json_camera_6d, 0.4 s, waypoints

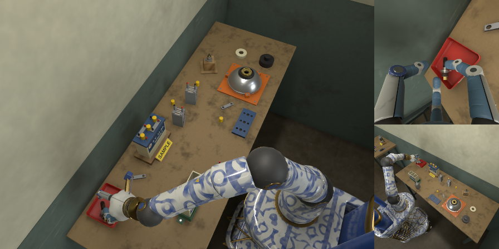R -262 254 954, -66 8 75, 61 65 46, 39, tips 0 -27 146, 24 14 146, -23 14 146. Base. Camera 1043, -2 -53 -85
{"arm": {"position": [-0.262, 0.254, 0.954], "rotation": [0.444, -0.759, 0.477, 0.607, 0.646, 0.463], "gripper": 0.039, "thumb": [0.000, -0.027, 0.146], "index": [0.024, 0.014, 0.146], "middle": [-0.023, 0.014, 0.146]}, "base": [0.000, 0.000, 0.000]}

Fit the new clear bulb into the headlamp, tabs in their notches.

{"arm": {"position": [-0.263, 0.248, 0.945], "rotation": [0.457, -0.746, 0.485, 0.604, 0.660, 0.447], "gripper": 0.040, "thumb": [0.000, -0.027, 0.146], "index": [0.023, 0.014, 0.146], "middle": [-0.024, 0.014, 0.146]}, "base": [0.000, 0.000, 0.000]}
